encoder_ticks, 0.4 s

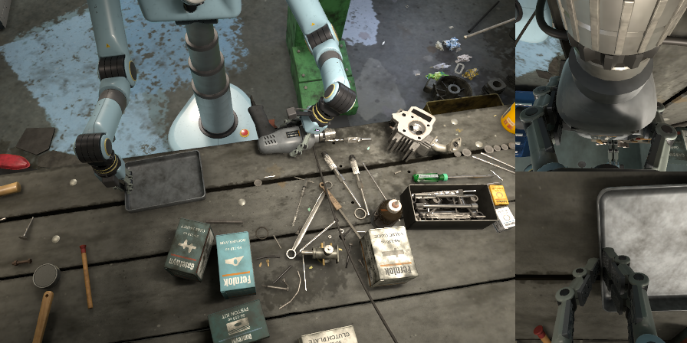R joints 47 -4 68 -3 -111 -7, 598 -209 25, 0 -1 -100, -14 99 -1, 4. L joints 20 29 96 64 -103 110, 467 284 18, 6 -54 -84, 99 12 -1, 82. Torso joints 396. Camera 1063 175 1019, -45 0 -90, 5 100 -2
2578,2004,2822,2009,782,1970,4,2271,2382,3143,2774,877,3305,82,396

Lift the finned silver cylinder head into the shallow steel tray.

2579,2004,2822,2009,782,1970,0,2267,2383,3148,2774,884,3307,70,396
